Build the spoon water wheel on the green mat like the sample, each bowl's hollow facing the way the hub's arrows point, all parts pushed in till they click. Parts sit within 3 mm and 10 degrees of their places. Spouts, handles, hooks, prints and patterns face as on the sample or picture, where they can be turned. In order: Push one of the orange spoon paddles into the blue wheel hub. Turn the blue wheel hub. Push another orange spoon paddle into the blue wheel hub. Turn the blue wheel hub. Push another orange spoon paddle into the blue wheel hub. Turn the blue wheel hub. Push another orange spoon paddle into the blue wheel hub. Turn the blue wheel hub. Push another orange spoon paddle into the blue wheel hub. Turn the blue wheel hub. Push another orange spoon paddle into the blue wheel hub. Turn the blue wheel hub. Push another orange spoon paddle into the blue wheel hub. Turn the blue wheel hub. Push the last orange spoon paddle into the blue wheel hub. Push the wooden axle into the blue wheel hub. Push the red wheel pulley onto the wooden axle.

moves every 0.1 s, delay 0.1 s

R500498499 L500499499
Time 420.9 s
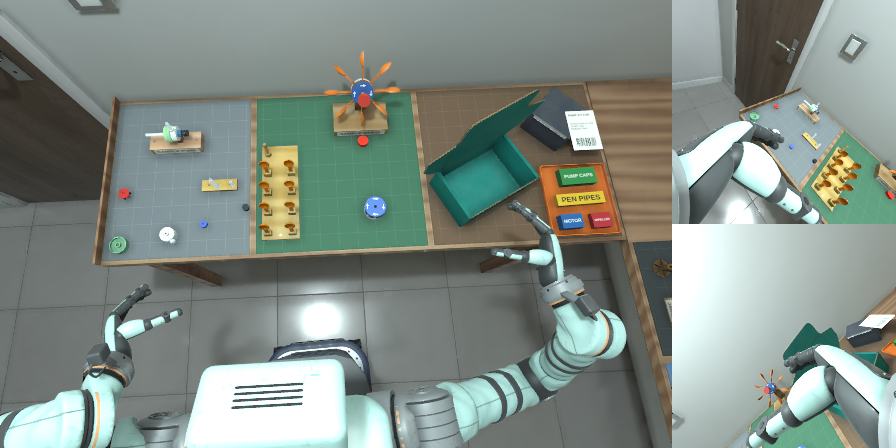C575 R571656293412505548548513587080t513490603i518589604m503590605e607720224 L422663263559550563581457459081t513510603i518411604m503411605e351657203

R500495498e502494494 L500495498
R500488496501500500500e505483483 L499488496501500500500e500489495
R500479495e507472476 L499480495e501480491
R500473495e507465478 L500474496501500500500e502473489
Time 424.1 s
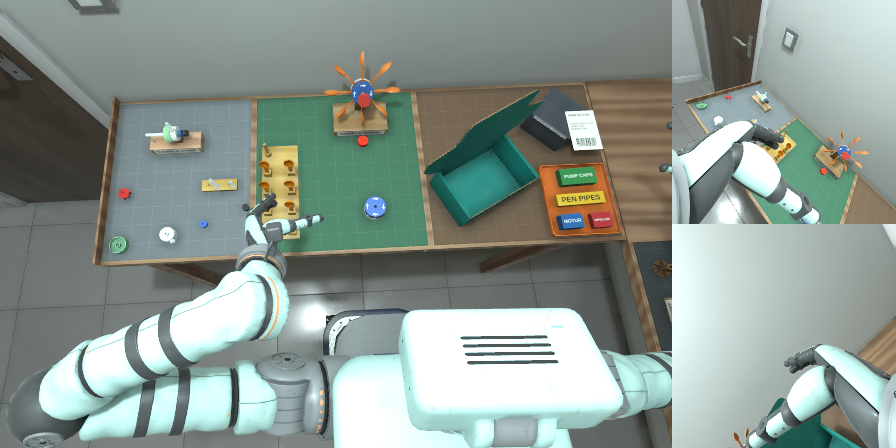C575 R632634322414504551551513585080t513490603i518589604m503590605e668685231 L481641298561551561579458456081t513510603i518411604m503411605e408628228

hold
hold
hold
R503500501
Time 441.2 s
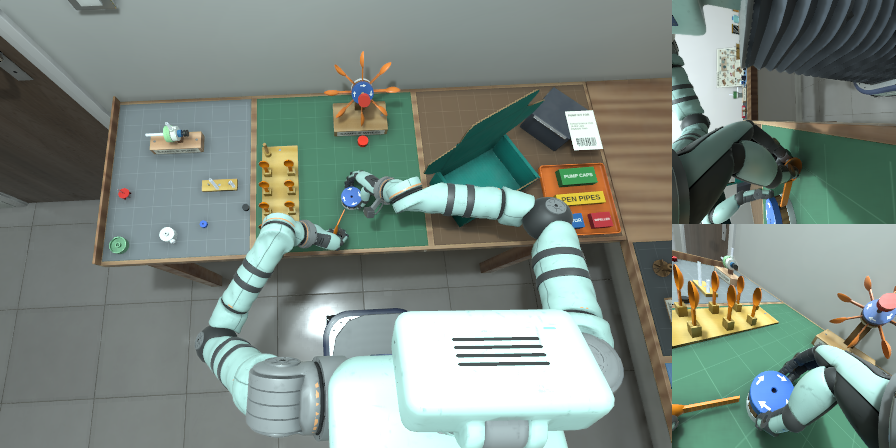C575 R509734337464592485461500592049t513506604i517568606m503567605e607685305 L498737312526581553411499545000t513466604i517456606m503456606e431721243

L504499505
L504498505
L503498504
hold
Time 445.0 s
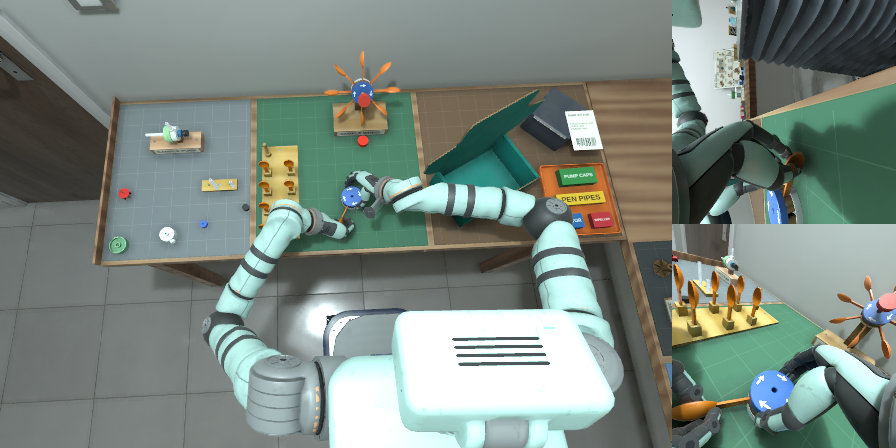C575 R510734337464592485461500592049t514506605i517568605m503566605e607685305 L502737319526581553412498547002t517467603i519451606m501455604e434720251

Ri499492499 L498490493t495514500i499496500m501493501
R500498499t500513499m500497500 L493482488499499499500t497506501m502497501
Rt498513499i500492499 L487480490493493495500t500499501e488493494
L481481494487486492500t501496501e487492492
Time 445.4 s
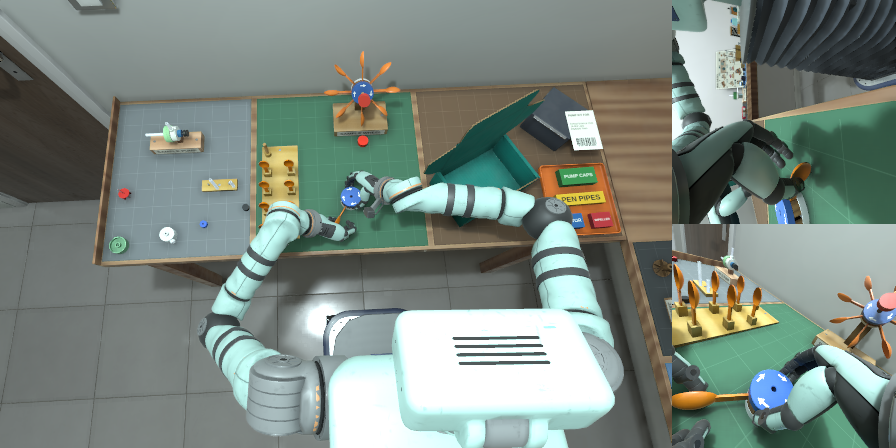C575 R509734337464592485461500592049t517506605i517569605m503566605e607685305 L500733317527581553412499547025t512482604i518444605m502445605e432719250

Rt498512499m501497499 L479483497483483490500t501496500e486491491
R501499499500501500500 L478485500482482489500
R501499499500505500500 L477487500482482488500
R501498498500511500500t499512500 L478487500482481488500
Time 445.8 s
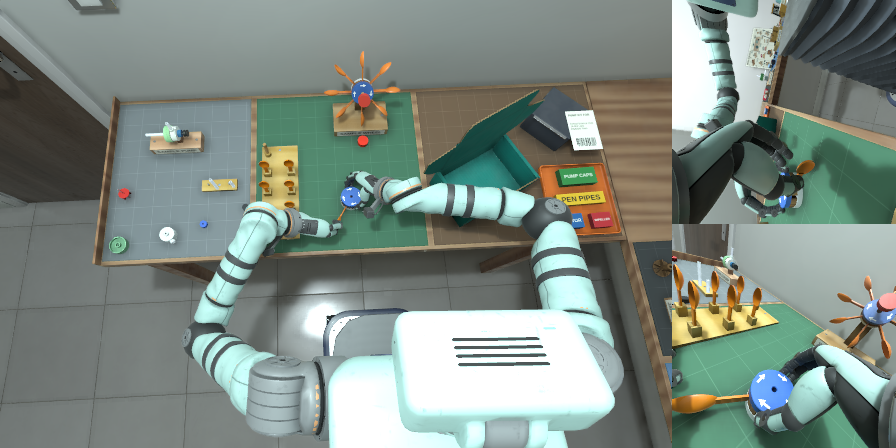C575 R509734337464592485462500592049t515506604i517569605m503567605e607685305 L491726315528588539405521521022t512478604i518444605m503444605e425715245

R501498498500518500500 L478487500482481489500
R501499498500523500500 L478487499482482489500
R501499497501525500500e484511497 L478487499482482488500
R501498497501526500500 L477487500482481489500
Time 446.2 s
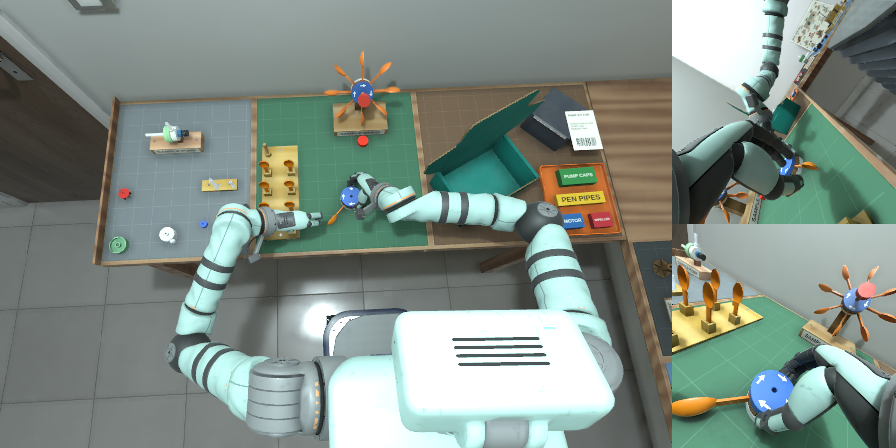C575 R509734337462592494487501599049t514506605i517568605m504567605e603690304 L481721314536591522409539485021t513478604i518444605m503444605e419710239

R500498497500526500500 L477487500481481489500
R500499497500524500500 L478488499482482489500e491491487
R501499498501519500500 L478488499482482489500e492491486
R501498498501513500500t499509500i500494500m500498500 L478488499482481488500
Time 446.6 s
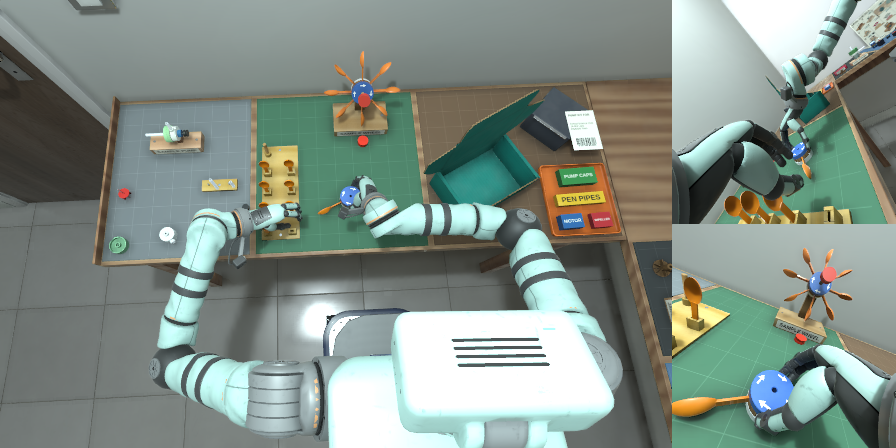C575 R509734337462592510525500597049t514506605i517568605m504567605e595695302 L471716314547588508427545449021t513478604i518444605m503444605e414705232

R500498498500507500500t500503500i500498500m500499500 L478489499482481489500
R501499499t500499500i500501500m500501500 L478492498482482489500
Ri500501500m500501500 L478496498482481489500
R501497499500499500500t500498500i500502500m500502500 L478500499482481489500
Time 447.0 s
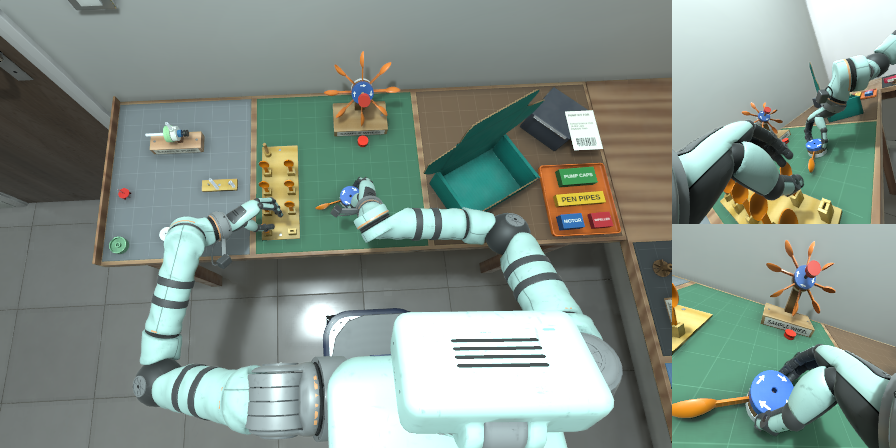C575 R509734337464592515537500593051t513504605i517569605m503567605e591697300 L460711313562579500454536419021t513478604i518444605m503444605e410699225

R501491499500495500500t500498500i500502500m500503500 L477505498482482489500
R501485500500489500500t500494500i500507500m500507500 L477508498482482489500
R501487500500483500500i500508500m500510500e516484509 L479510498483482489500
R501491500500477500500t499498500m500508500 L482511498484484490500
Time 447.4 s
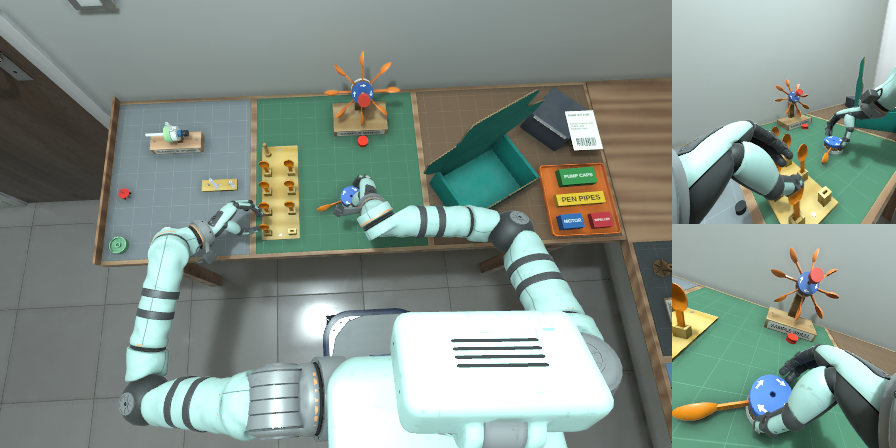C575 R509731337463592511529500596057t514502605i517572605m503571605e594695302 L450713313575566499485516402021t513478604i518444605m503444605e408694218

R502495501500474500500 L493511498489488493500
R501498502500473500500 L504510499494493497500
R501499501500474500500 L505505499497497499500
R501498501500476501500 L503500499
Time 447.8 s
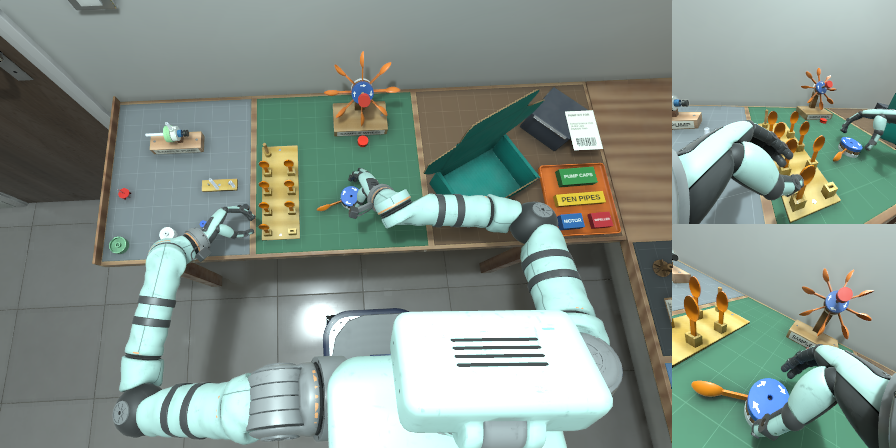C575 R509729337462592497492500600066t513499605i517579605m503578605e603689304 L446719313582557503504499400021t513478604i518444605m503444605e407692215

R501498501500481501500
R501498500500487501500
R501498500500493500500
R501498499
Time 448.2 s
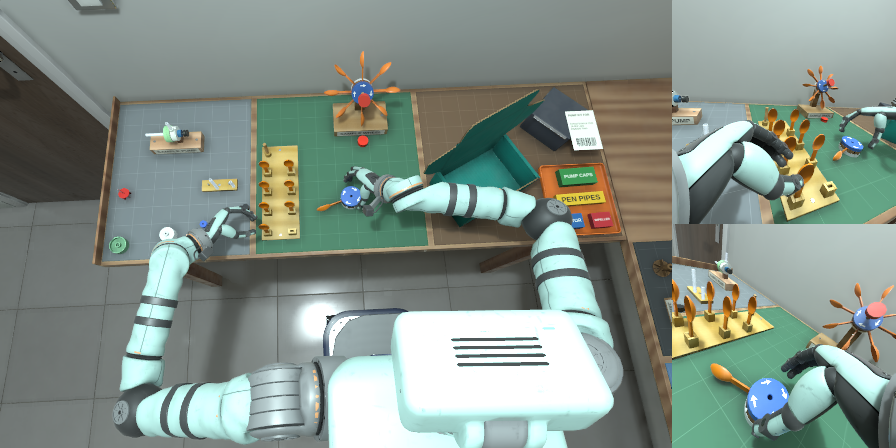C575 R509729337464592486463499593066t513500605i517579605m503579605e607685305 L447719313582557503505498400021t513478604i518444605m503444605e407692215

hold
hold
R501504499e499500500 L507503499
R501509498499499501500t500502500i500497500m500497500 L513507499501500501500t500498500i500503500m500503500
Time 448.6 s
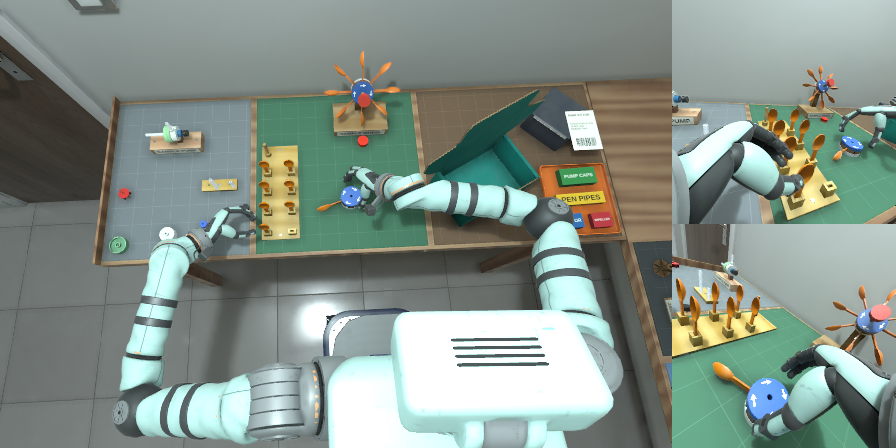C575 R509729337464592485461500592066t513500605i517579605m503579605e607685305 L447719313582557503505498400021t513478604i518444605m503444605e407692215

R501510499t500504500i500495500m500495500 L515508500t500496500i500505500m500505500
R501509499i500495500 L514507500i500505500
R501504499t500504500i500495500m500495500 L508503499t500496500i500505500m500505500
R501500499t500504500i500495500m500495500 Lt500497500i500505500m500505500
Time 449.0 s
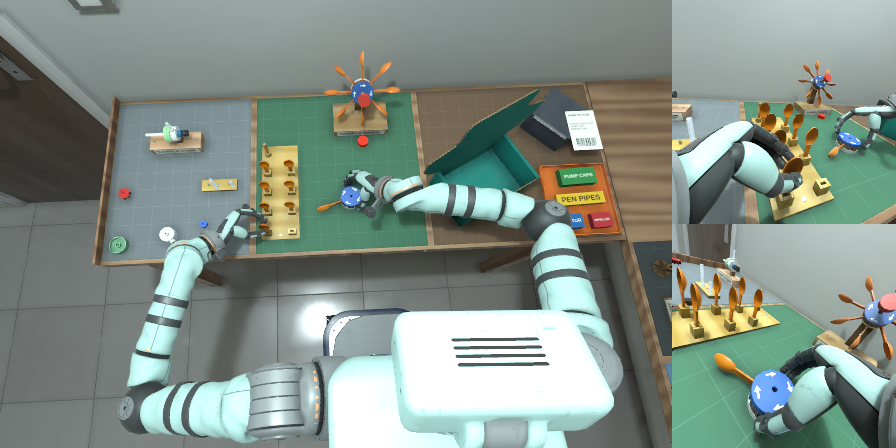C575 R509734337464592484460500592058t513503605i517574605m503574605e607687304 L453723313582558504505499400014t513475604i518448605m503448605e408694216

Rt500504500i500495500m500495500 L501499499t500497500i500505500m500505500
Rt500504500i500495500m500495500 Lt500496500i500506500m500505500
Rt500499500i501500500m500495500 L501498499t500496500i500506500m500505500
Rm500495500 Lt500496501i500505500m500505500
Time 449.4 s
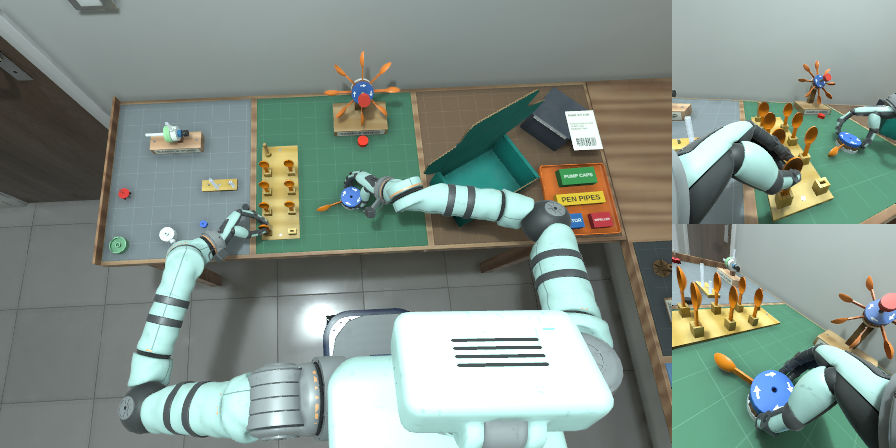C575 R509734337464592484460500592051t513505605i517570605m503569605e607687304 L453724313582558504505499400004t513471604i518454606m503454605e408695216

Rt500502500i500498500m500500499 Lt500496500
Rt500509500i500495500m500500499 L501497499t500495500i500502499m500501499
Rt500513500i499493500m500499500 L501490499t500497499i500504499m500502499
Ri500493500m500497500 L502482498501500501500t501493498i499507498m501503498
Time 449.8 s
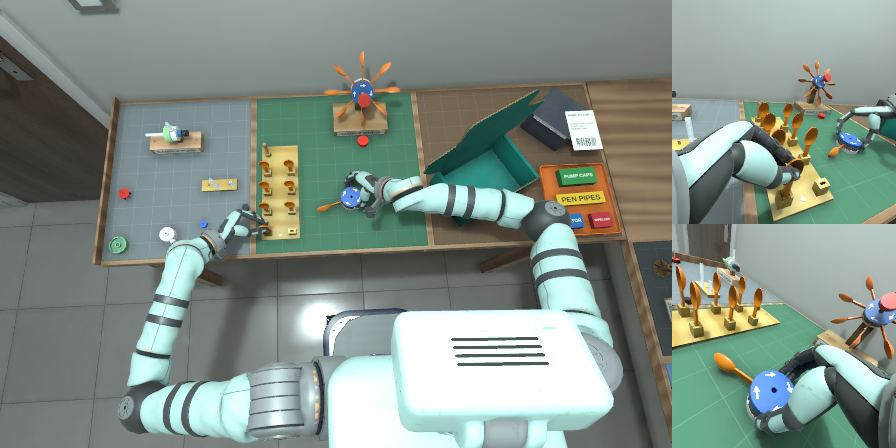C575 R509734337464592484460500592051t513505605i518569605m503568605e607687304 L453723313582558504505499400000t513468605i518456606m503456606e408694216

Rt501511499i500492499m500496499 L508479496504504503500t501490496i499510497m501505498
L515480493508509505500t501489496
R501499499m500496499 L523488490513513508500m500505498
L528497488517517511500m500504498
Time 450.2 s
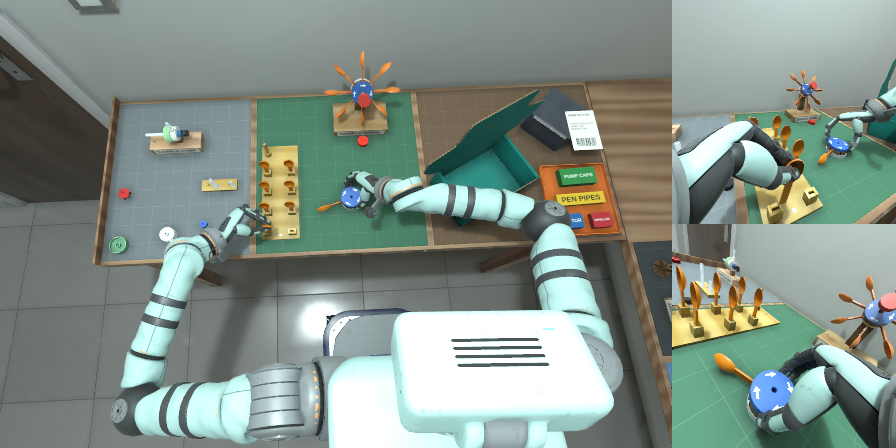C575 R509734337464592484460500592049t513506604i518569605m503567605e607687304 L457715311578563502496508400000t512468605i518458605m504458605e407691216

L530500488518519512500
L530501488517519512500
L527501490517519511500
L525502492518519511500
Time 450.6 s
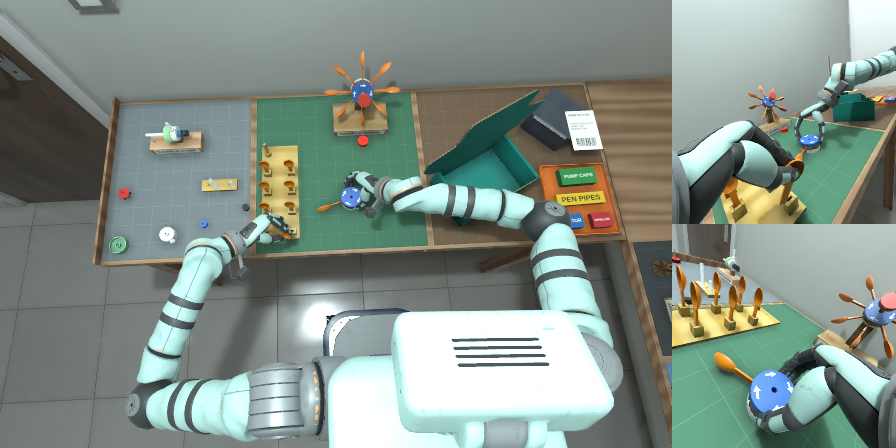C575 R509734337464592484460500592049t513506604i518569605m503567605e607687304 L470717306565576500465530411000t512468605i518458605m503458605e410698217

L522504495518518512500
L520504497518518512500
L517505499518519512500
L515506501517519512500
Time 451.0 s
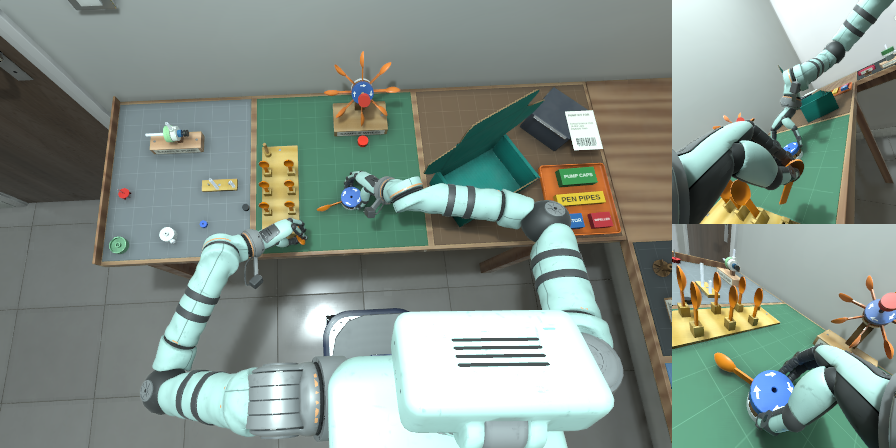C575 R509734337464592484460500592049t513506604i518569605m503567605e607687304 L478719305551586506436543436000t512468605i518458605m503458605e413704222

L515506501517518511500t502488495i499507497
L515506501518518512500
L515506501518518512500
L515507501517519512500e509509518
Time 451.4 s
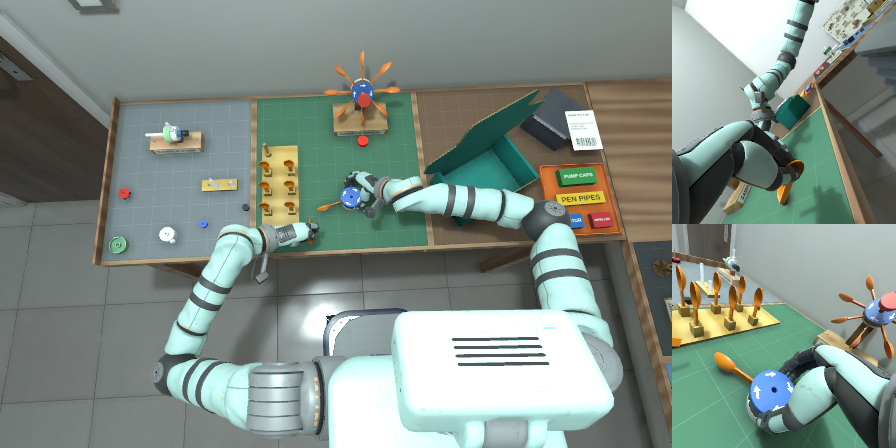C575 R509734337464592484460500592049t513506604i518569605m503567605e607687304 L484723306537591518414541470000t512468604i518459605m503458605e416708229

L514507501517519512500
L514507501518518512500
L515507501518518512500
L515507501517518512500
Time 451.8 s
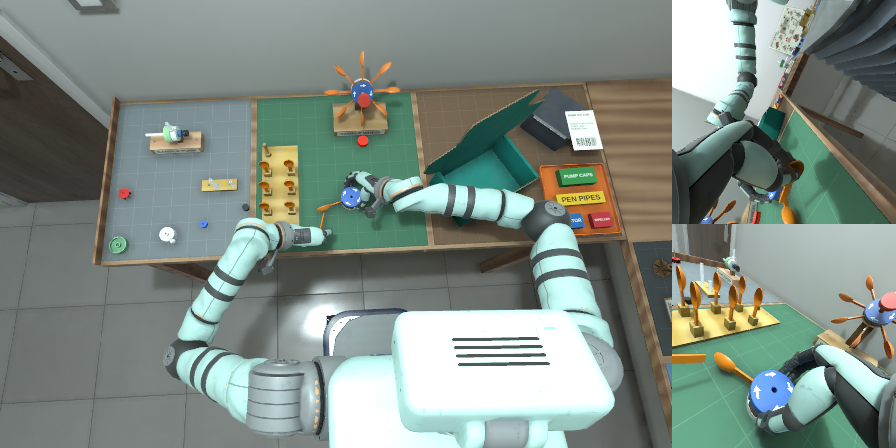C575 R509734337464592484460500592049t513506604i518569605m503567605e607687304 L490727308528590534404527507000t512469604i518459605m503458605e419711236

L514507500517518512500
L513507501517517511500
L511510502513514508500t503488496i499505498
L509512503509510506500
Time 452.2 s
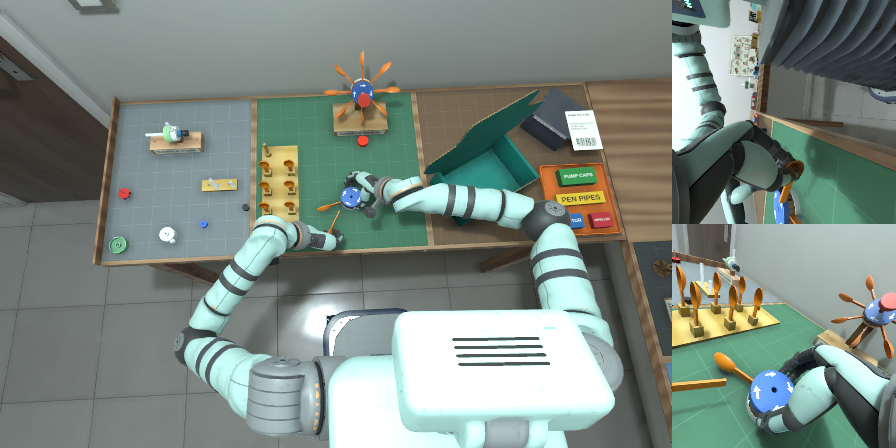C575 R509734337464592484460500592049t513506604i518569605m503567605e607687304 L496731310524584550407505537000t512469604i518459605m503458605e423713242

L507512504505505504500e512510504
L504511504
L502507502
hold
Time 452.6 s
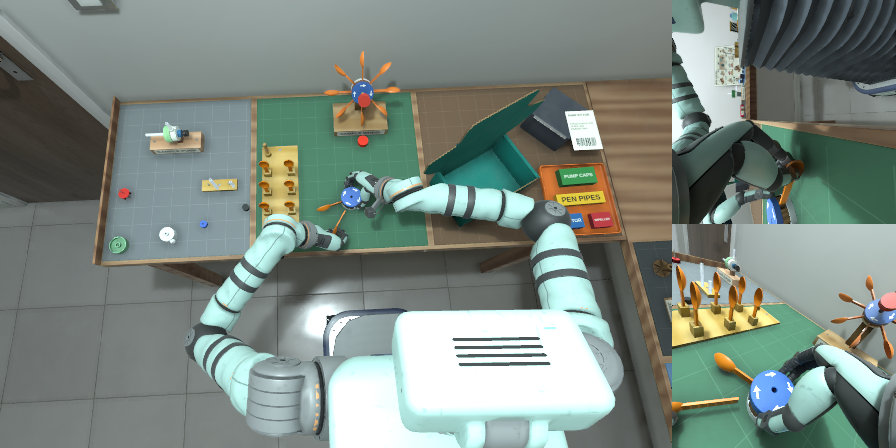C575 R509734337464592484460500592049t513506604i518569605m503567605e607687304 L498737312524581553410498543000t513469604i518459605m503458605e427717244

hold
hold
L504498501499497498500
L506498502498495497500
L505499503499497498500
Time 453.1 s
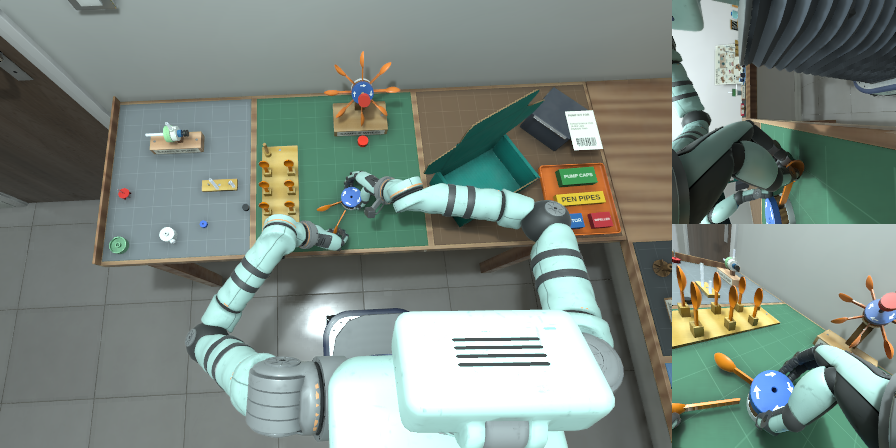C575 R509734337464592484460500592049t513506604i518569605m503567605e607687304 L499737312524582553409500541000t513469604i518459605m503458605e428717244

L504499504
L503498504
L503498503
L502498501
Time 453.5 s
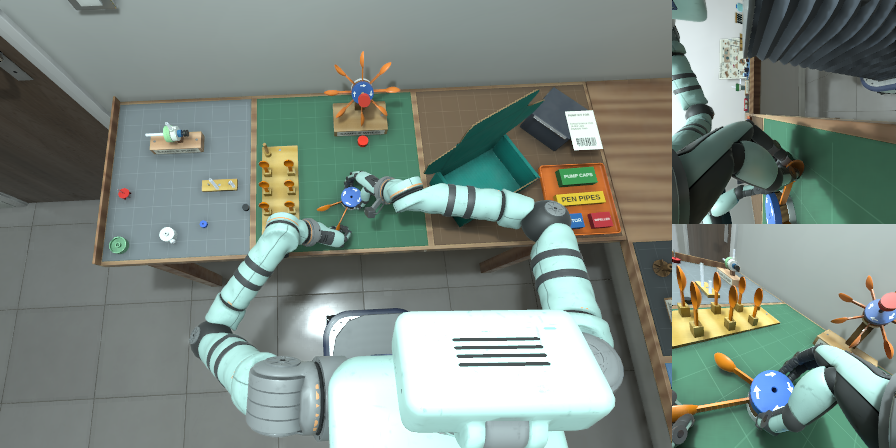C575 R509734337464592484460500592049t513506604i518569605m503567605e607687304 L500737314524582553408502539000t513469604i518459605m503458605e429718245

hold
hold
Rt501521498i499487499m501494500 L502499502t504478491i499511495m500505497
Rt502534493i499479496m501490498 L503499504t506468483i498519490m501509495
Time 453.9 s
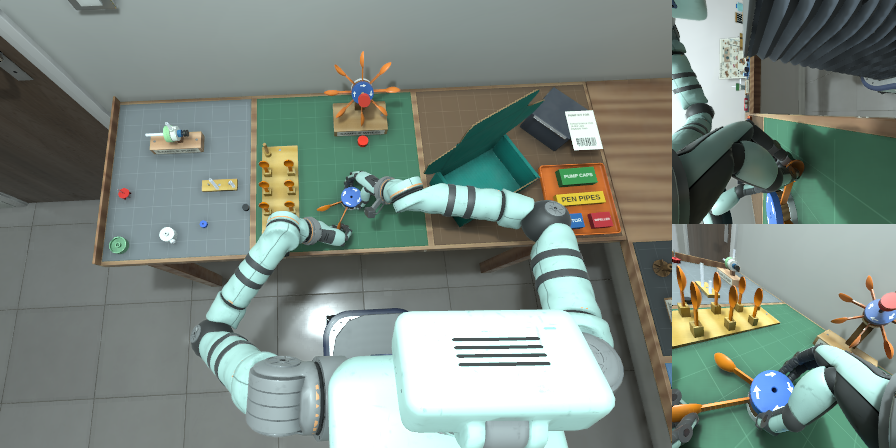C575 R509734337464592484460500592049t513506604i518569605m503567605e607687304 L501737315524582553408502539000t513468604i518459605m503458605e429718246

Rt503539490i499475494m501488497 L503498505t507465479i496522488m501511494
Rt503540489i499474494m500486497 L504498505t506464478m501512493
R500499498i499473493 L504498505t506466479i496523486m499513492
R500500497t504539489 L503498504
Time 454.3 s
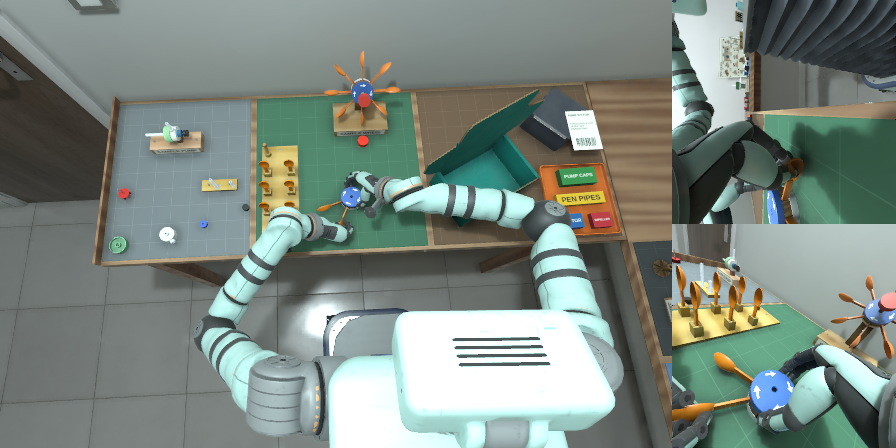C575 R509734337464592484460500592047t512508604i518568605m504567605e607687304 L502737317524582553408502539000t513466604i518458605m504458605e431718248

R499500495 L502499504i496524486
R498501494 L503499505
R498502493m501484496 L503498506
R498502493 L503499506t504469481i496526485
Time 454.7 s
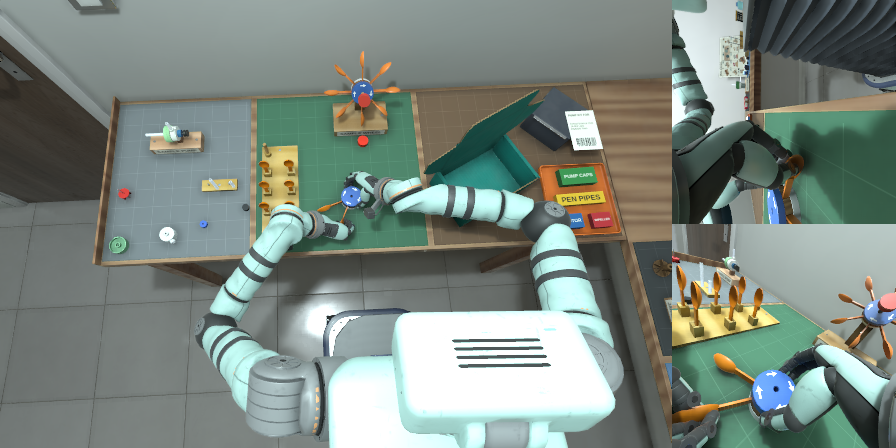C575 R509734337464592485461500592047t510510604i519570605m503569606e607687304 L503737318524582552408502539000t515464603i519457606m504458605e431718250

Rt508536490i498471493m501482495 L503499505
Lt502469481i496526485
hold
hold
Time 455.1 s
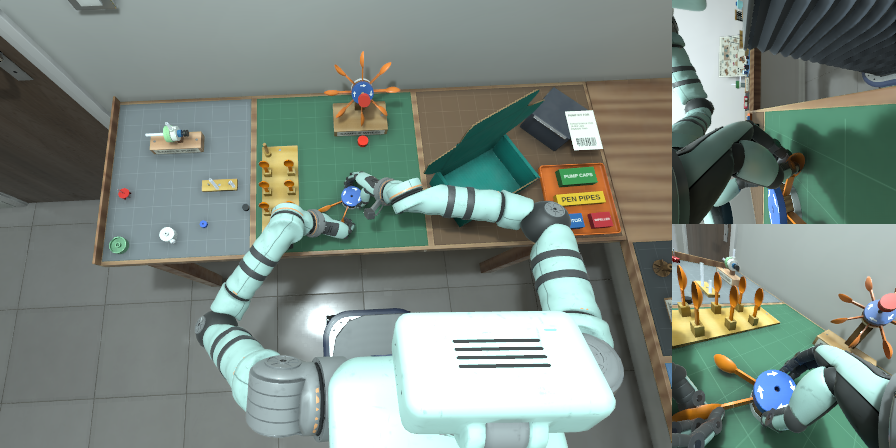C575 R509734336464592485461500592047t509510604i517571605m503570605e607687304 L503737319524582553408502539000t517464603i518457606m504459605e432718251

R499500497t509533492i499473495m501484497 L501499501t500476487i497521490m500509495
R501499500t509526495i499478496m501486497 L500499499t500491497i499507498m500503499
R501499500t508521497i499481497m501488498 Lt500501500i500499500m500499500
R500499500500500500500t507519498i500484498m500490499 Lt500501500i500499500
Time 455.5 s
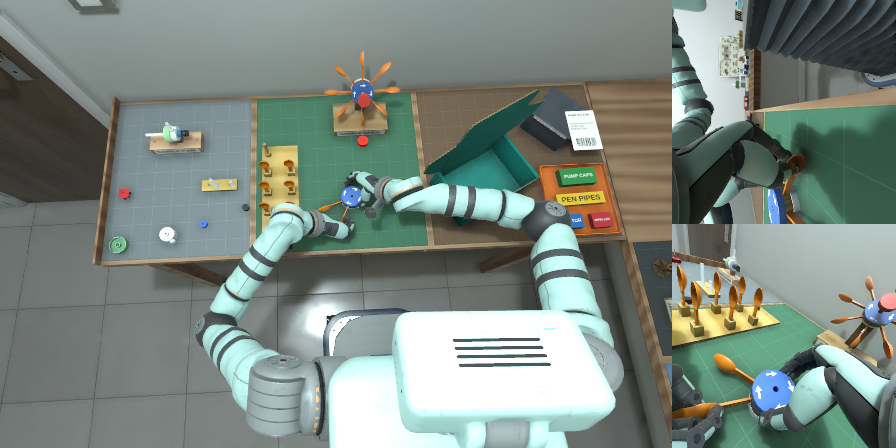C575 R510734337464592484460500592048t512508604i517570605m503568605e607687304 L503737319524582553408502539000t517465604i518456606m503459605e431718250

R500499499t505518498i500486499m500492499 Lt500501499i500497500m501498499
Rt505517498i499488499m500493499 Lt500501499i500494501m501497500
Rt504517499m500494499 Lt499504500i500491500m501492500
Rt504516499i499489499 L501498498t496512501i500484498m500487501
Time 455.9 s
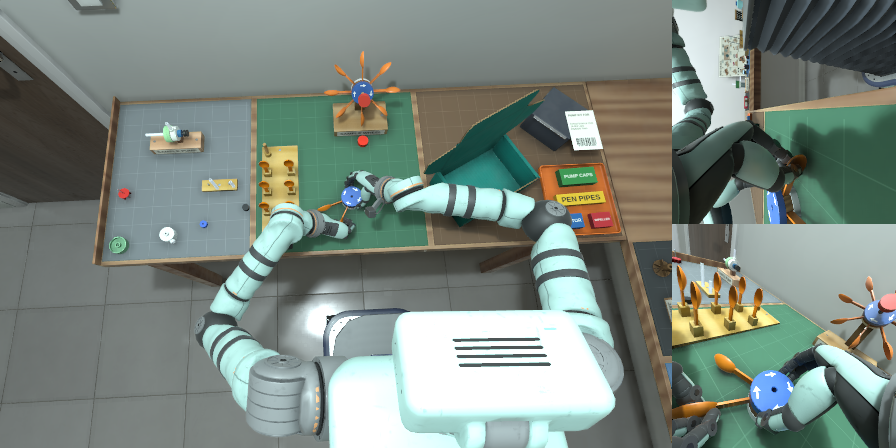C575 R510734337464592484460500592048t514507604i517569605m503567606e607687304 L503737319524582553408502539000t518468603i518455606m505456605e431718250

Rt503515499m500495499 L499491493t495514501i500489499
Rt502515499i500490499 L495483490499498499500t494513500i500494499m499493500
Rt500514499m501496499 L488478493493493496500t496506500
Rt499514499 L482477499488488492500t499500500i500501500m499499500e487489497
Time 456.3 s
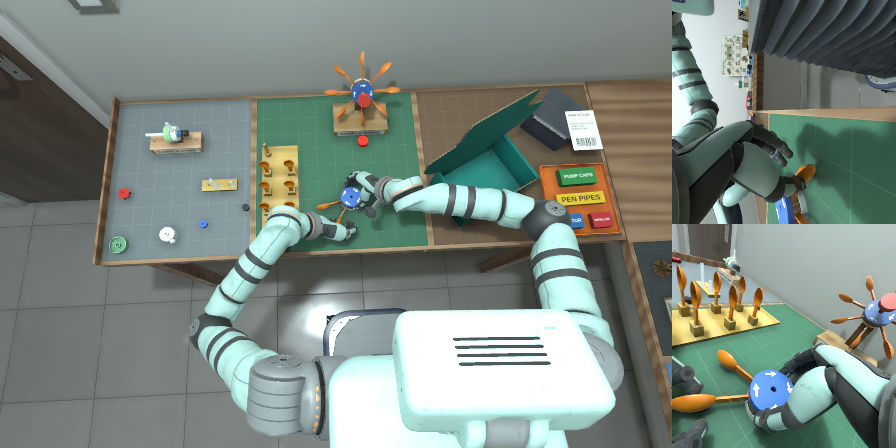C575 R509734337464592484460500592048t516506605i517569605m503566605e607687304 L501732316523582551407504536026t513482604i518442606m504445605e429716249

L478479504485485489500t501496500i500501500e488491496
R501498499500501500500t498514499i500491499 L477482507483483488500t501495500e488490496
R501498499500506500500 L477482508482482489500e489489496
R501499498500511500500 L477482508482482489500e489489496
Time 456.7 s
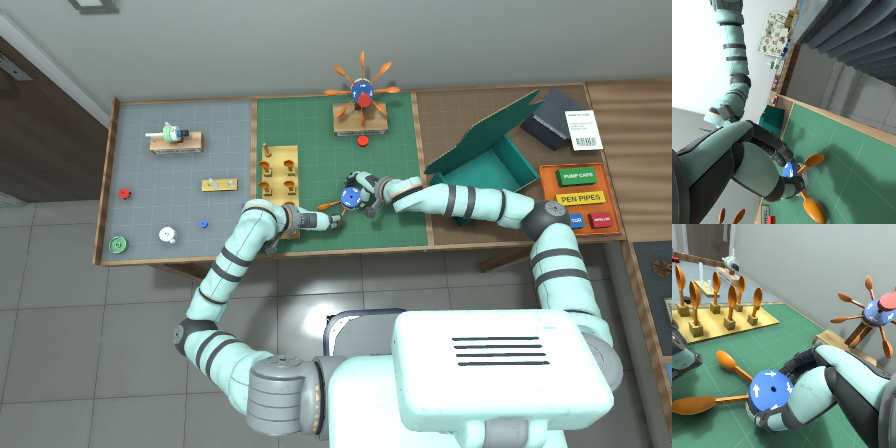C575 R509734337464592485462500592049t514506605i518569605m503566605e607687304 L491724318527589536404526509023t513479604i518443605m503444605e423711247

R501499497500518500500 L478483507483482488500
R500499497500523500500 L478483507483482488500
R500499497500525500500 L477483508483482489500
R501498497500526500500 L477484508483482489500
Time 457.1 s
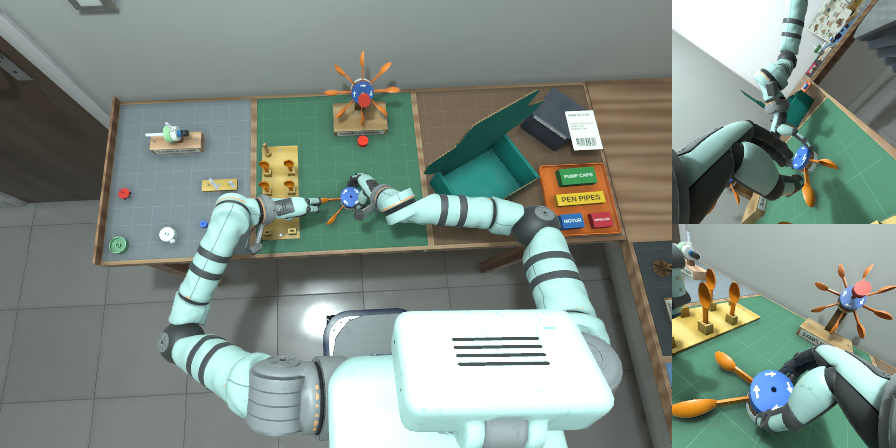C575 R509734337461592496490501600049t514506605i518569605m503567605e604692303 L481717321536591520412540474022t513478604i518444605m503444605e417706245

R501498497500526500500e477511496 L479486506483482488500
R500499497501525499500 L481489506483482488500
R500499497501519499500 L483493505482482489500
R500499498500513500500t500510500i500493500m500497500 L485496504482482489500
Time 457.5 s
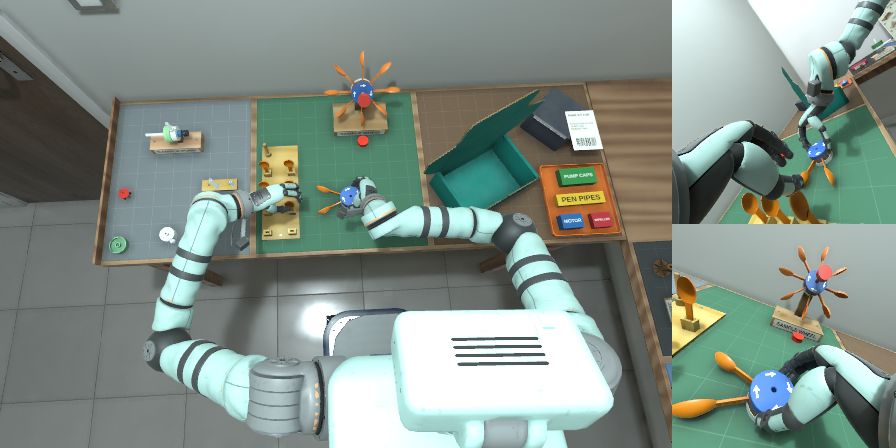C575 R509734336462592511528500596049t514506605i518569605m503567605e595697301 L471711324549587507433543440022t513478604i518444605m503444605e413701241

R501499499500507500500t500503500i500498500m500499500 L487500504483482489500
Rt500499500i500501500m500501500 L489503503483482488500
Rt500499500i500501500m500501500 L491505502483482488500
R501497499t500499500i500502500m500502500 L491507502483482489500
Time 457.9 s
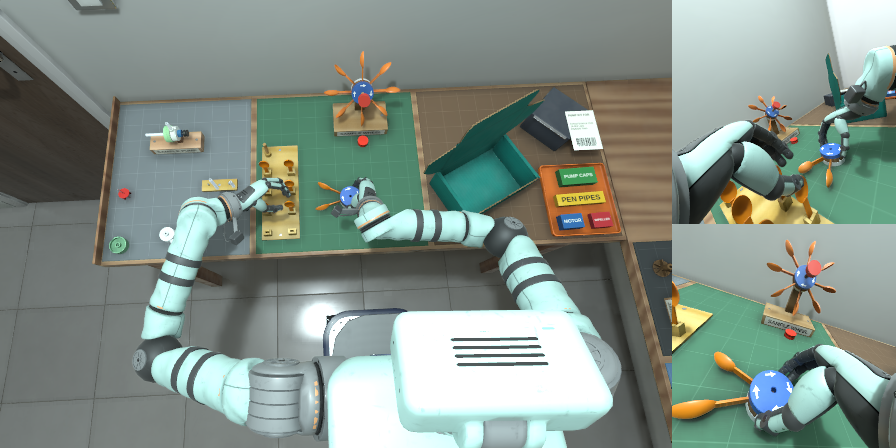C575 R509734336463592514537500593052t513504605i518570606m503568606e591700299 L466712326563577500461533414022t513478604i518444605m503444605e410697237

R501491499500495500500t500498500i500503500m500503500 L490507502483482489500
R501485500500489500500t500495500i500507500m500507500 L491506502483483489500
R501487501500483500500t500494500i500507500m500510500e517484509 L492506501484483489500
R502492501500478500500t499497500e521483508 L493506501485485490500
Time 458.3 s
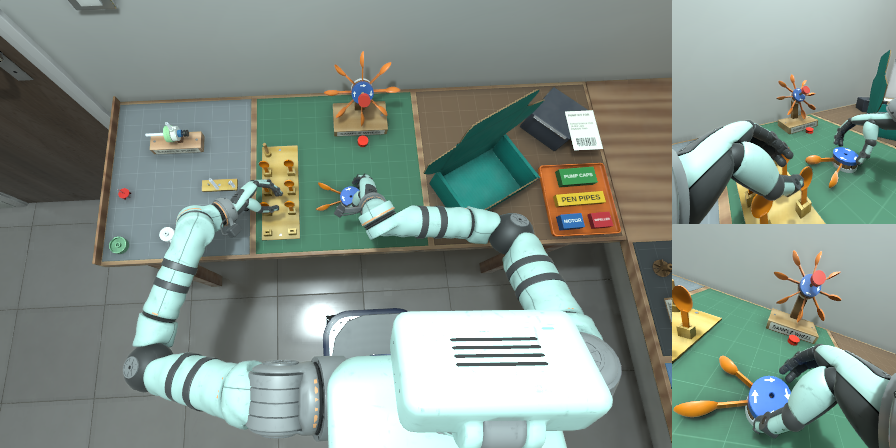C575 R509730336462592510525500597060t513501605i518575606m503572606e593697301 L461715327576565500490512401022t513478604i518444605m503444605e408694233

R502495501500474500500e523485506 L501508500490490494500
R501497501500473501500e521487504 L508508500495494497500
R501498501500474501500t500501500 L507505500498497499500
R501499501499476500500
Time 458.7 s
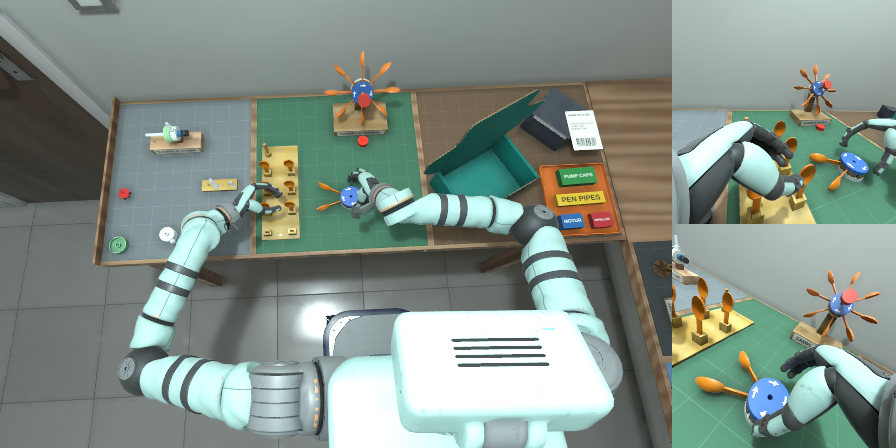C575 R509729337461592495487500599066t513499605i518578606m503579606e603691303 L462719328582558503505499400022t513478604i518444605m503444605e407692232

R500499500499481500500 L501498498500500500500
R501497500500487501500 L501498498
R501498500500493501500
hold
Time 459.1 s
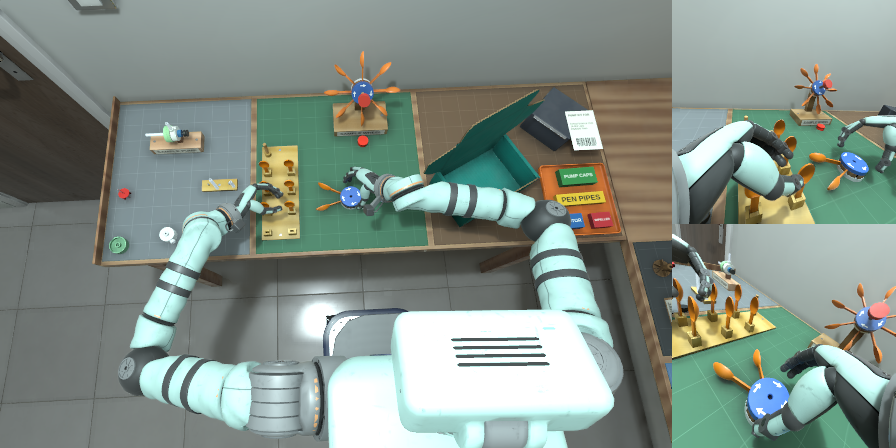C575 R509729337464592485462500593066t513500605i518578606m503579606e607687304 L462719328582557503505498400022t513478604i518444605m503444605e407692232

hold
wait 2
R501503498 L507502500
R501508498t500502500i500498500m500498500 L513507500t500499500i500503500m500503500
R501510499501500500500t500504500i500496500m500495500 L514508500t500496500i500505500m500505500
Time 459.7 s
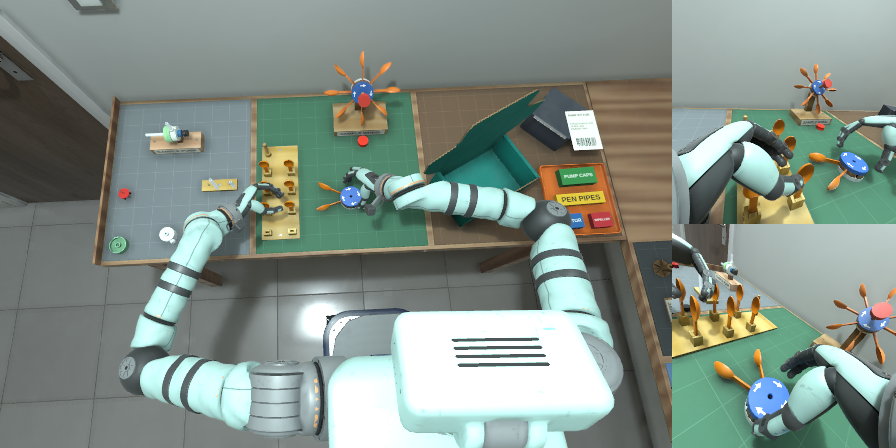C575 R509730337464592484461500592066t513500605i518578606m503579606e607687304 L463720328582557503505498400022t513478604i518444605m503444605e407692233

R501509499t500504500 L513506499i500506500m500505500
Rt500504500i500496500m500495500 L509503499i500506500m500505500
R501500498t500504500i500496500m500495500 Lt500497501i500506500m500505500
Rt500504500i500496500m500495500 Lt500497501i500506500m500505500
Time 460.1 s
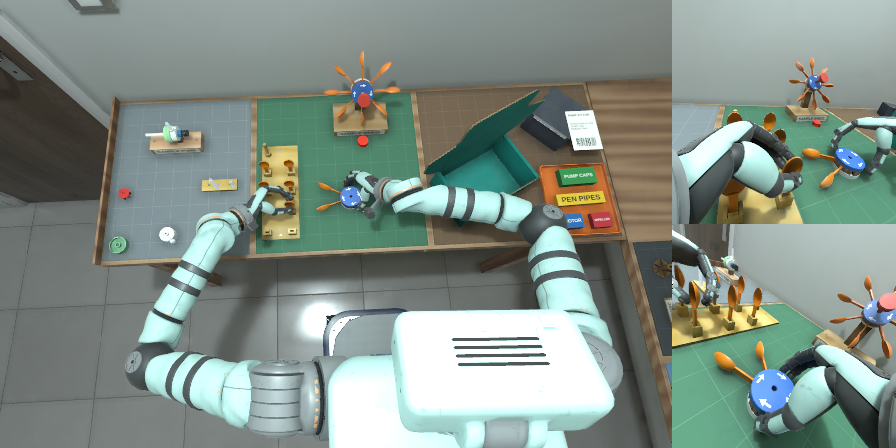C575 R509734337464592485461500592058t513504605i518574606m503574606e607690303 L468723328582557503505498400013t513475604i518449606m503449605e408695234

Rt500504500i500496500m500495500 Lt500496500i500506500m500505500
Rt500504500i500501500m500495500 Lt500494500i500506500m500505500
Rt500499500m500495500 Lt500494500m500505500
Rt500502500i500499500m500499500 Lt500495500
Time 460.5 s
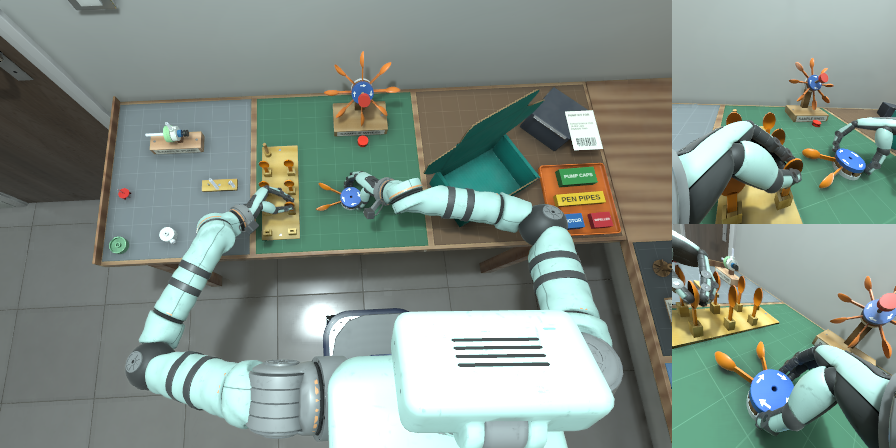C575 R509734337464592485461500592051t513506605i518571606m503569606e607690303 L468723328582557503505498400003t513471605i518456606m503455606e408695234

Rt500507500i499495500m500498499 L501497499t500497499i499504499m500501499
Rt500512500i499493500m500498499 L501490499t500493497i499506498m500502498
Rt500512499i500493499m500497499 L501482498501500501500t501489496i499508497m500503498
Rt500512499m500496499 L504478497504504503500t501488495i499509496
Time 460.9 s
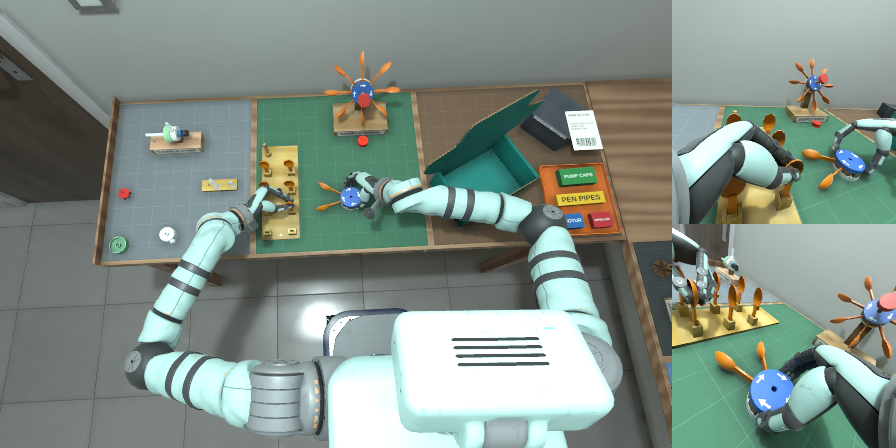C575 R509734337464592485461500592050t513507605i518570606m503568605e607690303 L468722328582558503505498400000t513469605i518458606m503457605e408693234

Rm500495499 L507479496508509506500m501504498
L510487494513513508500
L512495493516517510500
L514499492517519512500
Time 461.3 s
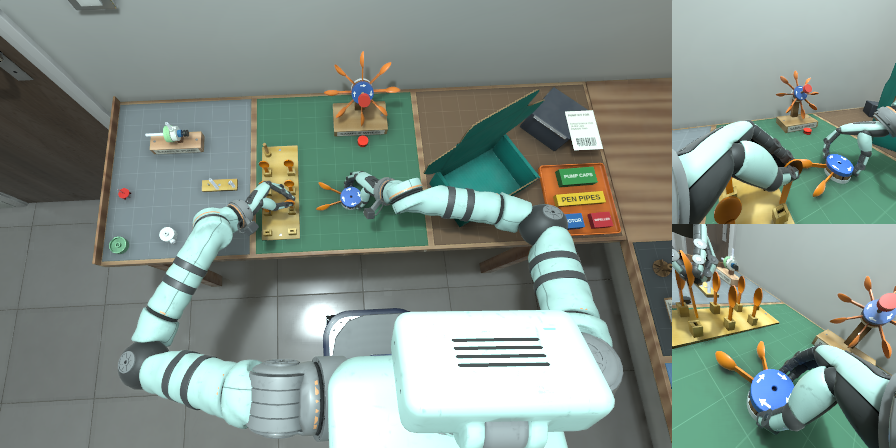C575 R509734337464592485461500592049t513508605i518570605m503568605e607690303 L471715327577564501493511401000t512468604i518458605m504457605e407692235

L514499491518519512500
L514499491518519511500
L514499491518518511500
L513500491518518512500
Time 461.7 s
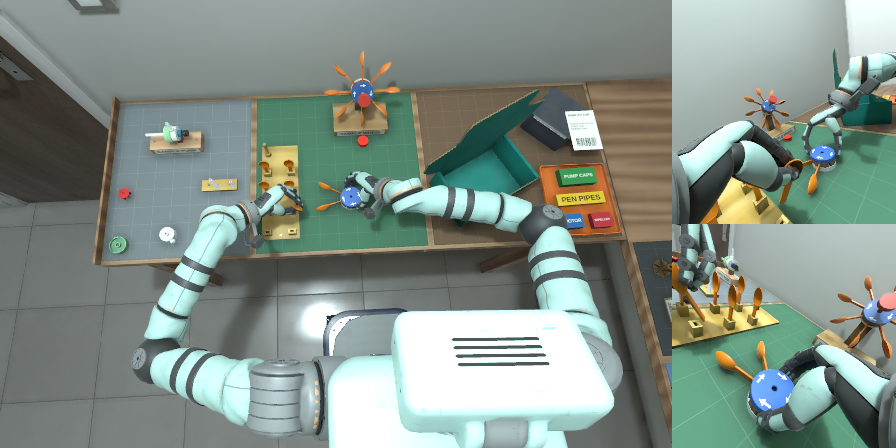C575 R509734337464592485461500592049t513508605i518570605m503568605e607690303 L476715323564577500461532414000t512468604i518458605m504457605e410698237

L513500491518519512500
L513501491517519511500
L514503491517519511500t502489497
L514504490518519512500
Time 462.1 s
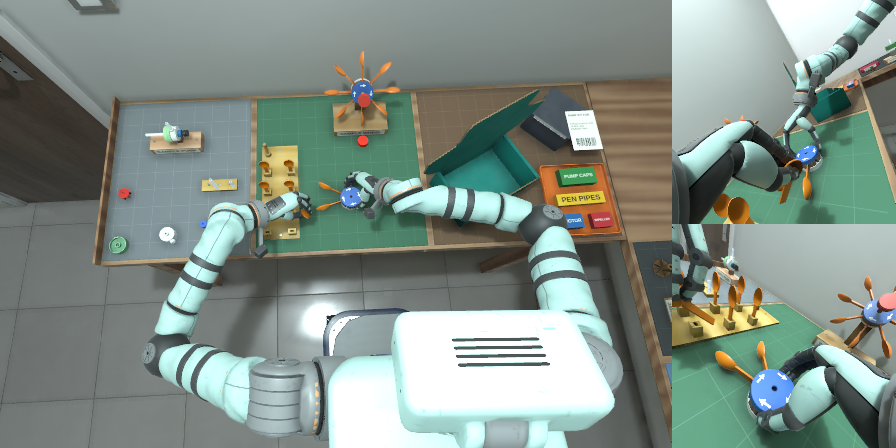C575 R509734337464592485461500592049t513508605i518570605m503568605e607690303 L481717320550587506433543440000t512468604i518458605m504457605e413701239

L513506490518518512500
L513508490518518512500
L513509490517518511500
L513510490517519511500e509510506
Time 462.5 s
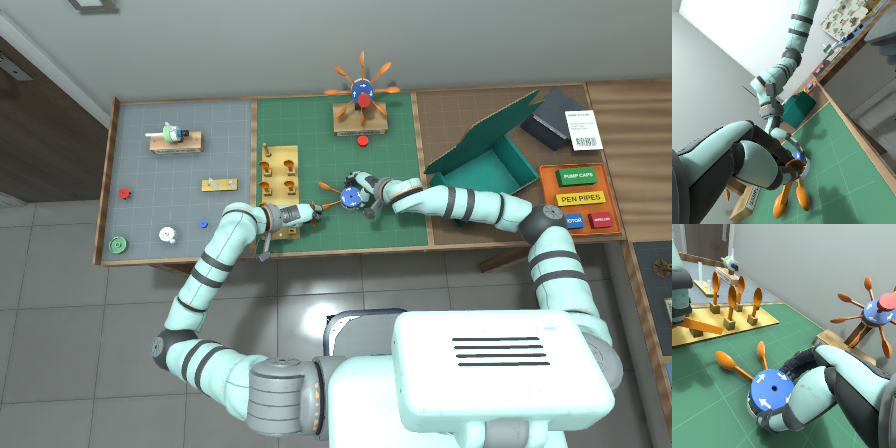C575 R509734337464592485461500592049t513508605i518570605m503568605e607690303 L486720316536591519412540474000t513468604i518458605m504457605e416705242

L513510490518519512500
L513511490518518512500
L513511490517518512500
L512510490517518512500
